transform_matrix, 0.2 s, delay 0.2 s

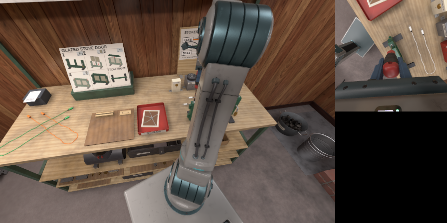R 427 -296 360, -1 0 -100, 74 -67 -1, 31. Base. Head -28 50. Camera -8 114 779, 57 -30 -77, -47 -88 0
matrix: 0.669 0.743 -0.006 0.427 0.743 -0.669 0.002 -0.296 -0.002 -0.006 -1.000 0.360; gripper: 0.031
base: 0.000 0.000 0.000
head: -0.489 0.872

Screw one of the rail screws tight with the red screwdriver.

matrix: -0.209 0.978 -0.005 0.426 0.978 0.209 0.002 -0.298 0.003 -0.004 -1.000 0.359; gripper: 0.022
